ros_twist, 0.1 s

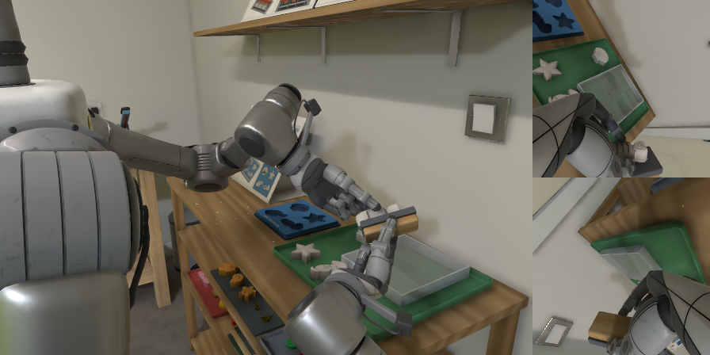R 538 -176 188, 76 27 59, 50 34 -80, 20, tips 15 26 134, 16 76 135, 7 49 68, -11 46 61. L 544 -128 212, 33 -87 -36, -56 -49 67, 15, tips 15 -29 133, 17 -72 136, 7 -48 68, -11 -47 60. Base. Camera 55 -554 480, 51 80 -31, 83 -55 -4

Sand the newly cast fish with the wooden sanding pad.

right_twist: {linear: {x: 0.002, y: -0.004, z: -0.001}, angular: {x: 0.00, y: 0.00, z: 0.00}}
right_gripper: {position: 0.005}
right_thumb: {thumb_x: 0.000, thumb_y: 0.000, thumb_z: 0.000}
right_index: {index_x: 0.000, index_y: 0.000, index_z: 0.000}
right_middle: {middle_x: 0.000, middle_y: 0.000, middle_z: 0.000}
right_ring: {ring_x: 0.000, ring_y: 0.000, ring_z: 0.000}
left_twist: {linear: {x: 0.089, y: -0.064, z: 0.030}, angular: {x: 0.00, y: 0.00, z: 0.00}}
left_gripper: {position: 0.000}
left_thumb: {thumb_x: 0.000, thumb_y: 0.000, thumb_z: 0.000}
left_index: {index_x: 0.000, index_y: 0.000, index_z: 0.000}
left_middle: {middle_x: 0.000, middle_y: 0.000, middle_z: 0.000}
left_ring: {ring_x: 0.000, ring_y: 0.000, ring_z: 0.000}
cmd_vel: {linear: {x: 0.000, y: 0.000}, angular: {z: 0.00}}
